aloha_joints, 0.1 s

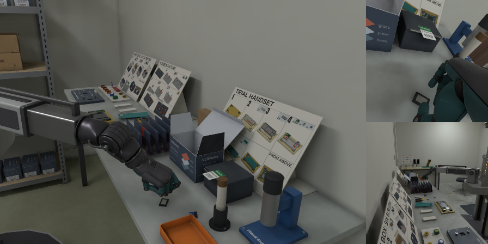R joints 32 87 156 20 -53 -15, 711 -329 835, 8 17 -98, 94 -35 1, 14, tips 17 24 104, 17 71 105, 6 36 87, -9 31 79, -18 32 70. Torso joints 558. Base. Camera 645 -1088 1345, 16 92 -35, 99 -16 2
[0.562, 1.523, 0.156, 0.347, -0.923, -0.269, 0.15, 0.017, 0.024, 0.104, 0.017, 0.071, 0.105, 0.006, 0.036, 0.087, -0.009, 0.031, 0.079, -0.018, 0.032, 0.070, 0.558, 0.000, 0.000, 0.000]

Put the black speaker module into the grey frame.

[0.565, 1.500, 0.157, 0.363, -0.902, -0.300, 0.16, 0.017, 0.025, 0.104, 0.017, 0.071, 0.104, 0.006, 0.036, 0.086, -0.009, 0.031, 0.078, -0.018, 0.032, 0.071, 0.558, 0.000, 0.000, 0.000]
